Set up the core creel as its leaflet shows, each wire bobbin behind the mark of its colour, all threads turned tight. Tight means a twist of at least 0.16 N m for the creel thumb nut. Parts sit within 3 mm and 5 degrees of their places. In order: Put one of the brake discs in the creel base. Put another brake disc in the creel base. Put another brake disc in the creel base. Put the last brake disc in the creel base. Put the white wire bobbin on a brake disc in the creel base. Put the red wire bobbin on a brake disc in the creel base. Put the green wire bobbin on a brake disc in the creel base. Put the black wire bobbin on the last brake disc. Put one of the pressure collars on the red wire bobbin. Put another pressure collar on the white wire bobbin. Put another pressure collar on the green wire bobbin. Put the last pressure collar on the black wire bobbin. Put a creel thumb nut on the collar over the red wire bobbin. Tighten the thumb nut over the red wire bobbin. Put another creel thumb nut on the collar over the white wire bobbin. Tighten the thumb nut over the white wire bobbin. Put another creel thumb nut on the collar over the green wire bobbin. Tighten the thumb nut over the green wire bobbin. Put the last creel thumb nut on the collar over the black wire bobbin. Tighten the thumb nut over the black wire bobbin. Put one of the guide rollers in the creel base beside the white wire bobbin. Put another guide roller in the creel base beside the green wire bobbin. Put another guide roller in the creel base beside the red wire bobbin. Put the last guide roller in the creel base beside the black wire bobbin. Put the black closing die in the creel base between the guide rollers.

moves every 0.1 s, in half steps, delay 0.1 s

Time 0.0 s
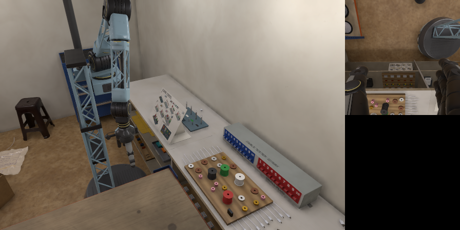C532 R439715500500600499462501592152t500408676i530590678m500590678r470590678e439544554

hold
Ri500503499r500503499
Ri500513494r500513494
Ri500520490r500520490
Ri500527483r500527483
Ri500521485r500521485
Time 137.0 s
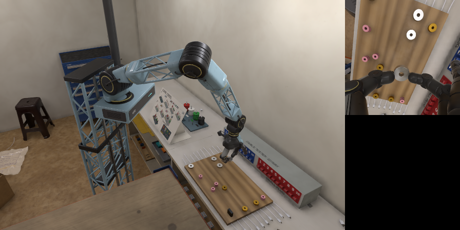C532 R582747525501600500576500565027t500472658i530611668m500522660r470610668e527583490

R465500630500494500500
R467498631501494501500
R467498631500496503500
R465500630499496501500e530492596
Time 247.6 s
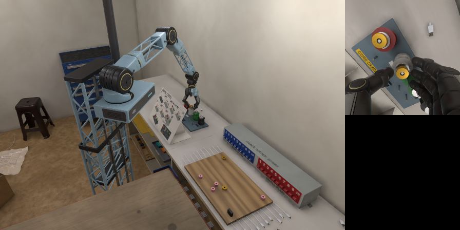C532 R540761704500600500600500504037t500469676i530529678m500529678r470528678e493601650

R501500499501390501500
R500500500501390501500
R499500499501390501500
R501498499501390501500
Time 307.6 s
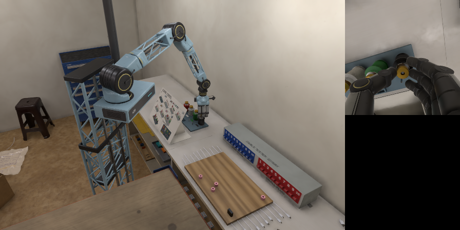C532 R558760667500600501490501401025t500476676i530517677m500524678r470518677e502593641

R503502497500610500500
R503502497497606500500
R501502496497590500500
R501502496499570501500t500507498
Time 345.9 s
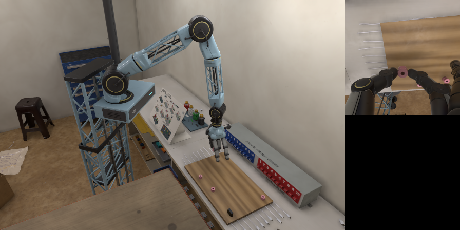C532 R565749554500600500531500405020t500478676i530609669m500521678r470607670e535569563

R488500634
R485498634
R483498634
R480498634
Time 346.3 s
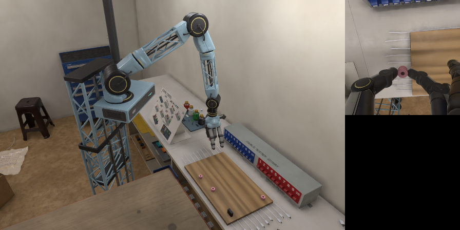C532 R562749582500600500531500405020t500478676i530606671m500521678r470606670e529569588

R477500632
R474500632
R471500632
R471500632
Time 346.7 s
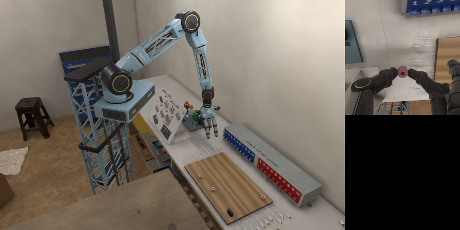C532 R557749610500600501531501405020t500478676i530606671m500521678r470606670e518571610

R467500631
R465498630
R463498630
R458500629
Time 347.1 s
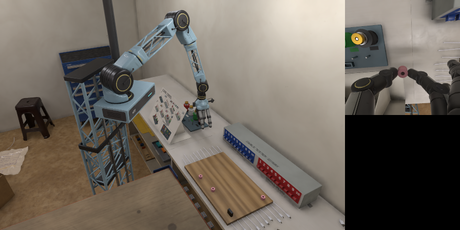C532 R550749638500600501531501405020t500478676i530606671m500521678r470606670e503574630

R454500627
R451498625
R447500624
R445504622
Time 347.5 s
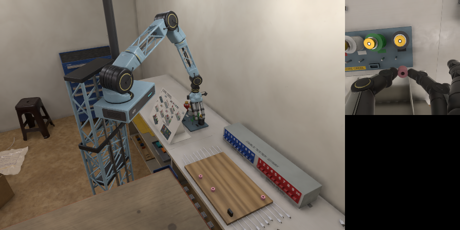C532 R540749665500600501531501405020t500478676i530606671m500521678r470606670e486579646

R446506621
R450514611
R458524596
R469538566m500494498r500499500
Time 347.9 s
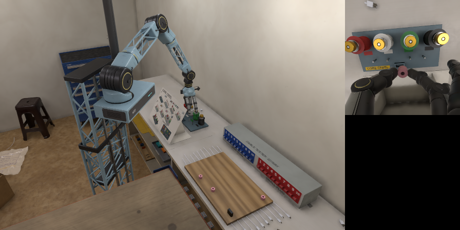C532 R528751689500600500531500405020t500478676i530606671m500521678r470606670e472588657

R484548536t500503499i500501499m500495498r500501500
R494560513501500499500t500504499i500502499m500494498r500502499
R499566501t500503499i500503498r500502498
R499554499t500504499r500501499
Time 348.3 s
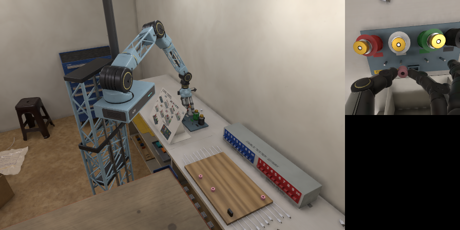C532 R525762697500600500532500405020t500478676i530607670m500521678r470607670e472599661

R500534500
R500514500i500499501m500493498r500499501
Rt500503499i500499501m500495498r500499501
Ri500501500r500501500
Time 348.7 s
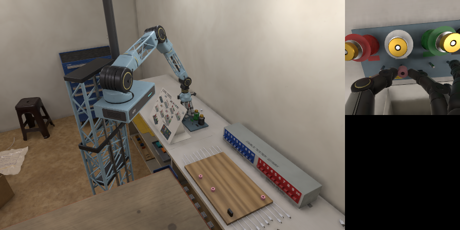C532 R525768697500600501532500405020t500478676i530608669m500521678r470608670e473602661

Rr500502499
Ri500501499
hold
R497502500
R493504502
R490508502
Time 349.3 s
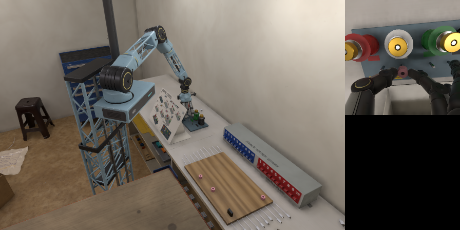C532 R525769697500600501531501405020t500478676i530609669m500521678r470609669e473603661

R490512502
R492518501
R496522502
R500526500
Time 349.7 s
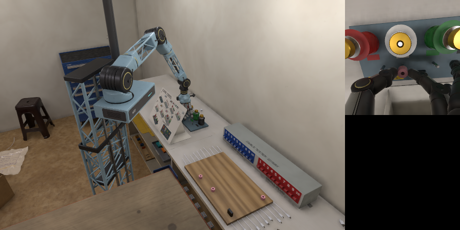C532 R523773697500600501532501405020t500478676i530609668m500521678r470609669e473606662

R500530500
R499530499
R500520500
R500510497
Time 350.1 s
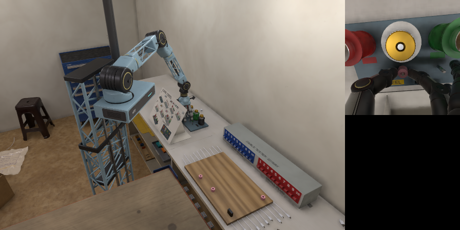C532 R523778698500600501532500405020t500478676i530609668m500521678r470609669e474611662

hold
Rt500502499m500497499
Rt500501500m500499500
R500502500499498501500t500499500m500501500
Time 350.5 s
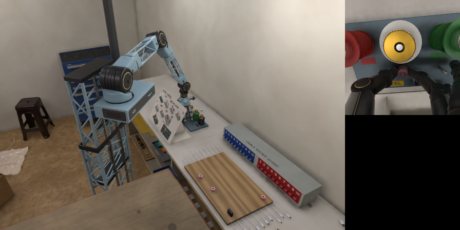C532 R523779697500600501531501405021t500478676i530609668m500521678r470609669e474611662

hold
Rt500498500m500501500
Rt500498500m500501500
Rt500495501m500504500
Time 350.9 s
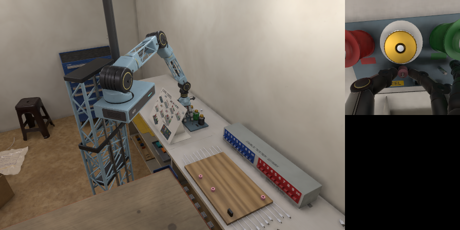C532 R523779697500600500532500405023t500477675i530609668m500523678r470609669e474611662

Rt500494501
Rt500494501
R500498500t500494501
R500486500t500492500i500506496m500501500r500506496
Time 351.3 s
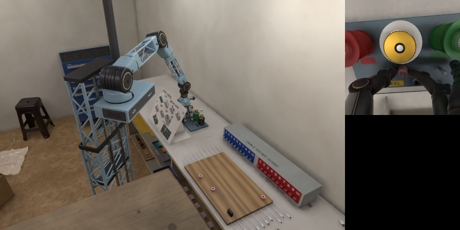C532 R523779697500600500532501405030t500473676i530609668m500526678r470609669e474611662

R500470500t500494500i500511492r500510492
R499442499t500499500i500512491r500511491
R499420499t500502500i500509493r500509493
R500408500r500506495
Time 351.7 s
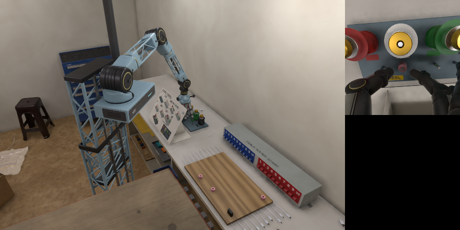C532 R523768697500600501532501405035t500469676i530621660m500527678r470621660e472601661

R501412496i500503498r500503497
R510426480
R521444455i500501499r500503497
R535462421r500503497
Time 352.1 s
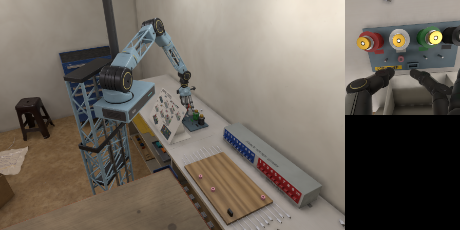C532 R525752693500600501532500405034t500470676i530623658m500527678r470619662e472587657

R545474398r500503497
R551484382500502500500
R553492376i500503497r500503497
R553496374r500503497e574474440
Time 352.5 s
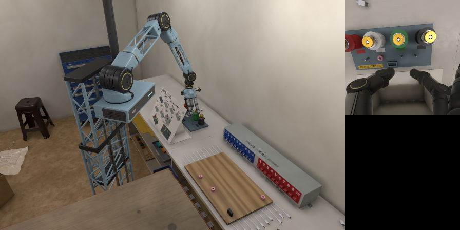C532 R535749670500600501532501405034t500470676i530623659m500527678r470617663e485578646

R556498373499502501500
R555500372
R556500373500504500500
R556500373r500506495
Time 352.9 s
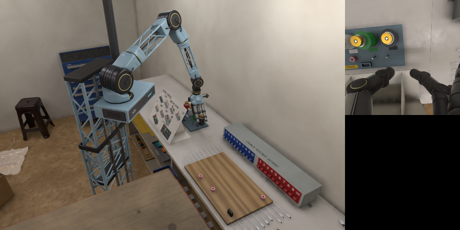C532 R547749643500600501530501405034t500470676i530622659m500527678r470616665e502574631

R553500374
R553500374499502501500
R555500375499504501500r500505496
R555498375500504500500r500505496
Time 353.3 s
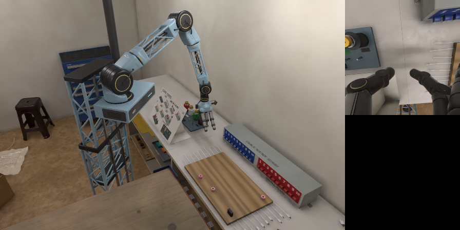C532 R559749617500600500529500404034t500470676i530622659m500527678r470619662e517572613

R556498373r500505496
R556500373500504500500r500504496
R556500373
R555500375500504500500
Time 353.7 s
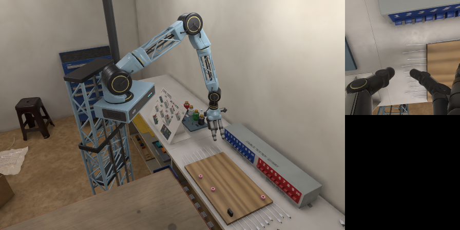C532 R571749590500600500526500404034t500470676i530622659m500527678r470623658e528572593

R555500375
R553502374500502500500
R556500373500502500500
R556500373500504500500
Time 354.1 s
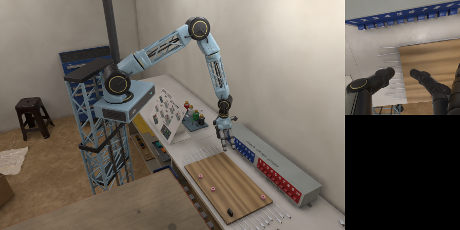C532 R583749564500600501525501403034t500470676i530622659m500527678r470624657e536575574

R556500373
R555500375500504497500
R555500375
R555500375500502500500
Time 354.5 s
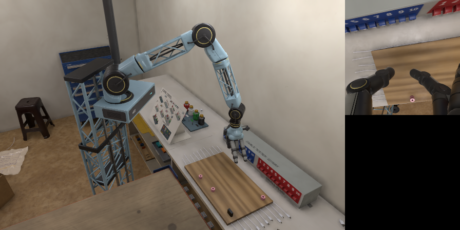C532 R594749537500600501523500403034t500470676i530622659m500527678r470624657e541580557

R555500375500504500500
R555502375
R556502373
R556504373500502500500
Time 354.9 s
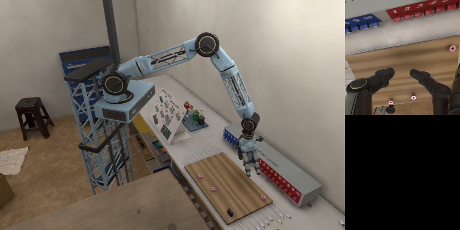C532 R606749511500600501521501402034t500470676i530622659m500527678r470625657e544588541

R556508373
R553518376500502497500
R550534384500502497500
R542558401
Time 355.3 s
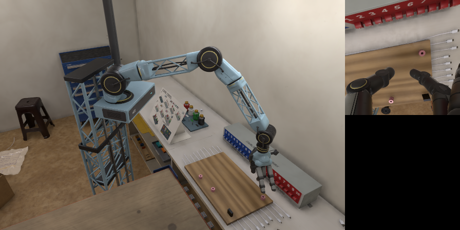C532 R617753485499600501520501402034t500470676i530622659m500527678r470625657e547603525

R534576426
R520584456
R510574480
R502554494
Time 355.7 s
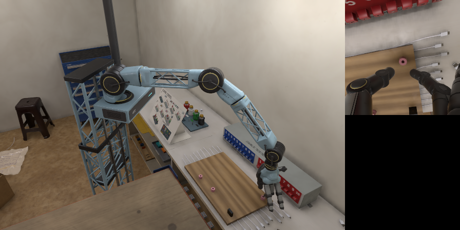C532 R622768473499600501520501402034t500470676i530622659m500527678r470625657e548624516

R501532501
R500514503
hold
hold
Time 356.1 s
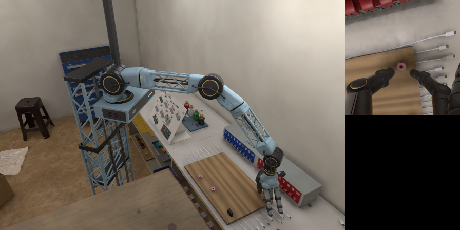C532 R623773473500600501520501402034t500470676i530622659m500527678r470625657e548627516

hold
R504508504
R507518507
R507524507
